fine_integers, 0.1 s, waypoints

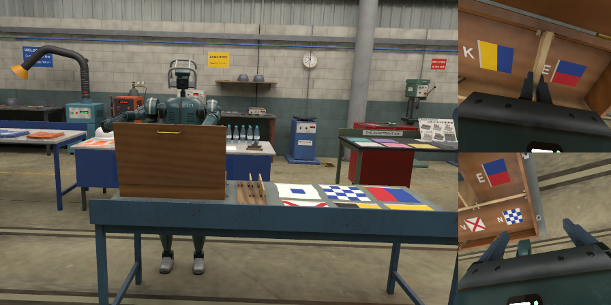R 367 -289 230, -1 -1 -100, 0 -100 1, 110. L 515 -82 76, 1 -1 -100, -1 -100 1, 8. Base. Camera 2500 333 663, -98 0 -20, 0 100 3
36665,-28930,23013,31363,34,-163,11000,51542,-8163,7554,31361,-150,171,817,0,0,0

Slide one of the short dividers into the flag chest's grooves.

36658,-28933,23016,31451,69,40,11000,51535,-8155,6828,31419,-185,188,0,-35,-3,0
